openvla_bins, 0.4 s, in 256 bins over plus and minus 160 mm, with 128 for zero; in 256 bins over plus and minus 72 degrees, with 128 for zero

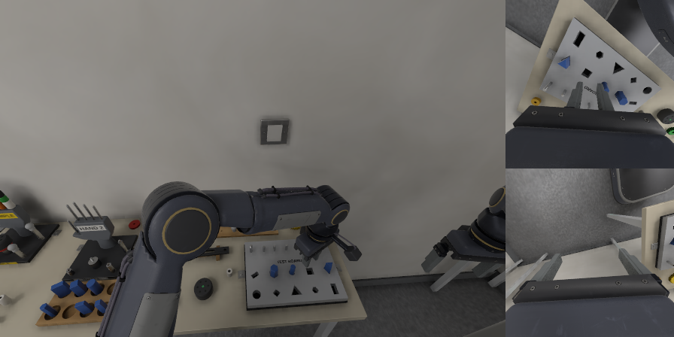R 495 248 509, 0 80 60, -99 -6 8, 110. L 165 257 589, 0 79 61, -84 33 -43, 26. Base. Camera 658, 0 -80 -60

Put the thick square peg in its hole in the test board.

128 128 128 128 128 128 255 43 132 122 128 129 128 60 128 128 128
